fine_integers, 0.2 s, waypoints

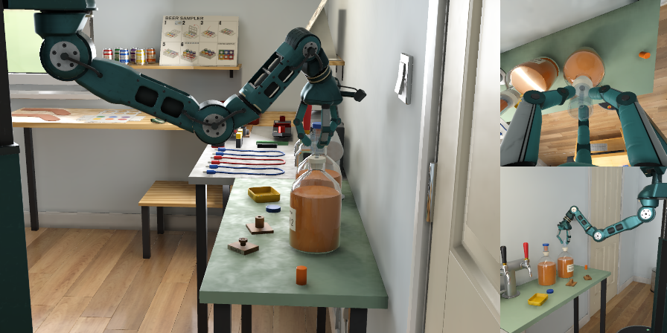R 606 -207 267, 1 6 -100, -99 -11 -1, 28, tips 0 -23 151, 15 9 150, -22 12 152. Base. Camera -386 -1397 573, 54 81 -23, 83 -55 1
60620,-20702,26680,-23002,20685,551,2759,0,-2350,15121,1545,892,15028,-2160,1247,15238,0,0,0

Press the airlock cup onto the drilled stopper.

60578,-20680,25568,-22999,20676,545,1271,-100,1135,12922,-1255,-608,13178,1840,-1753,11238,0,0,2
